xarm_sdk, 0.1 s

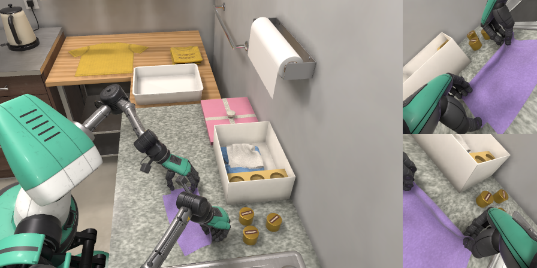R 604 -108 24, -18 1 -98, 93 33 -16, 0, tips 15 39 123, 20 52 126, 4 51 125, -13 47 122, -28 49 109. L 535 77 23, 5 -7 -100, -97 23 -6, 55, tips 15 -12 124, 21 -82 125, 4 -82 125, -12 -82 122, -28 -84 109. Base. Camera 498 -669 890, 11 76 -64, 99 -13 0
right.set_servo_cartesian([604.2, -108.2, 24.5, -170.5, -4.0, 108.6])
right.set_gripper_position(0)
right.move_thumb(15.1, 39.3, 123.1)
right.move_index(20.5, 52.1, 125.5)
right.move_middle(4.3, 51.3, 124.5)
right.move_ring(-12.7, 47.1, 122.0)
right.move_little(-27.8, 49.2, 109.2)
left.set_servo_cartesian([535.3, 76.6, 23.3, -176.5, -3.1, -103.3])
left.set_gripper_position(491)
left.move_thumb(14.6, -11.6, 124.5)
left.move_index(21.2, -82.2, 125.1)
left.move_middle(4.0, -81.8, 125.5)
left.move_ring(-12.2, -81.9, 121.6)
left.move_little(-27.7, -84.0, 109.2)
base.move(0.0, 0.0, 0.0)

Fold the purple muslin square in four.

right.set_servo_cartesian([604.6, -108.3, 23.9, -170.5, -4.0, 108.6])
right.move_thumb(15.5, 45.7, 120.9)
right.move_index(20.1, 46.3, 123.5)
right.move_middle(4.4, 49.7, 123.7)
right.move_ring(-12.6, 47.7, 122.0)
right.move_little(-27.7, 49.2, 109.2)
left.set_servo_cartesian([536.0, 76.1, 21.7, -176.8, -3.1, -103.3])
left.set_gripper_position(487)
left.move_thumb(14.6, -12.3, 124.2)
left.move_middle(3.9, -82.0, 125.6)
left.move_ring(-12.1, -82.0, 121.6)
left.move_little(-27.5, -84.1, 109.1)
base.move(-0.1, 0.0, 0.0)
